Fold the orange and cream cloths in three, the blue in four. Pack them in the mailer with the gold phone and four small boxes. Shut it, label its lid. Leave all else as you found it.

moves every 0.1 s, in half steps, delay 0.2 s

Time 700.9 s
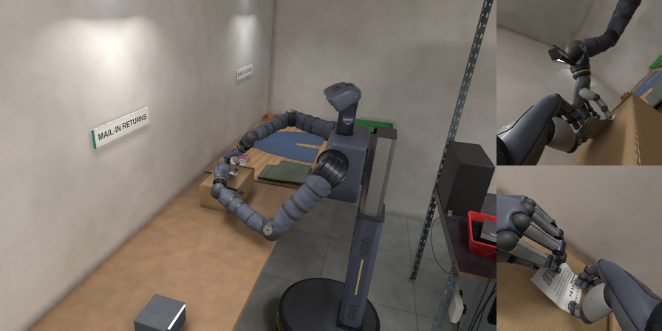C524 R483702677501600499406501534030t515524624i521569625m504569625r488570622l473572609e564642725 L477696658491549587483585450012t515468624i521442626m504442625r487443621l472443609e531710555

hold
Lt499500500
L498498496t499499500
R502506502i501502500 Lt499498500
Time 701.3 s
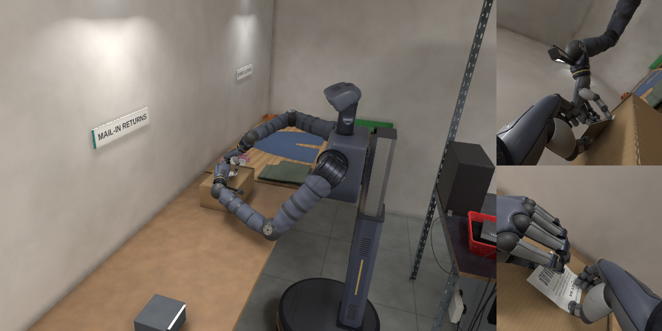C524 R483702677501600499406501534030t515524624i521569625m504569625r488570622l473572609e564642725 L477696659491549587483585450027t515478624i521436625m504436625r487436622l472434609e532710555

Ri501502501 L498496496t499497500
Lt499497500
L498496494t500498500i500502500r500504500l500504500
L496496486t500494499i500504499m500501500r500506500l500506500
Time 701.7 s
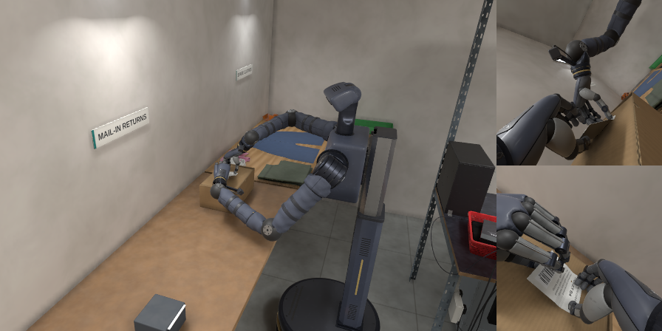C524 R484702677501600499406501534030t515524624i522569625m503569625r488570622l473572609e564642725 L477695658491549587483585450026t515477624i521436625m504436625r487436622l473434609e531710555

Ri499502500 L496494480t500498500i500498500m500498500r500503500l500503500
L496494478t500497500r500496500l500495500
L496494480t500500501r500493500
L496494482r500495500
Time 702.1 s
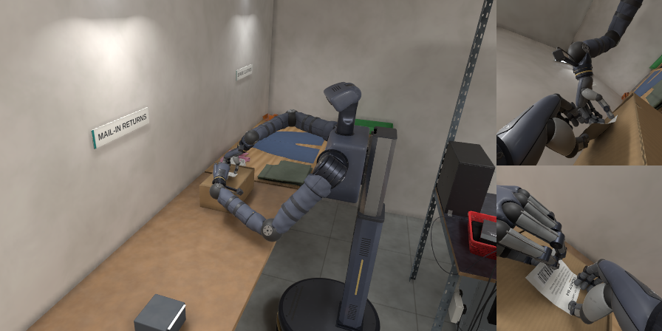C524 R484702677501600499406501534030t515524624i521569625m503569625r488570622l473572609e564642725 L476694655491549587483585450021t515472624i521437625m504436625r487440622l472438609e531710553

L496494482m500499500r500497500l500498500
Rm501500500 L494494482
L496492476t500503500i500497500m500497500r500497500l500497500
Ri499502501 L501484460
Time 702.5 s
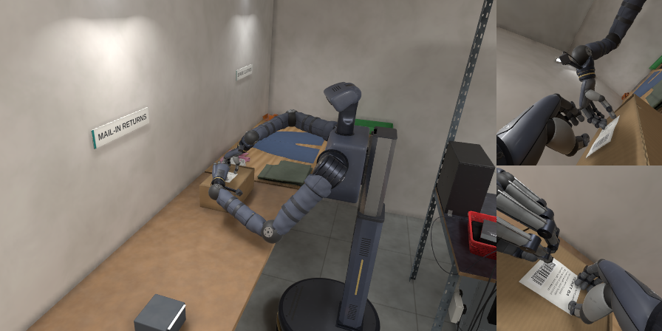C524 R484702677501600499406501534030t515524624i521569625m503569625r488570622l473572609e564642725 L475693651491549587483585450024t515472625i521434626m504434625r487433622l472432609e531709550

L503478446t500505500i500495500m500495500r500495500l500495500
L505474440t500504500
L505474442t500505500i500495500m500496500r500495500l500495500
L505474442t500504500m500496500l500496500e505488450
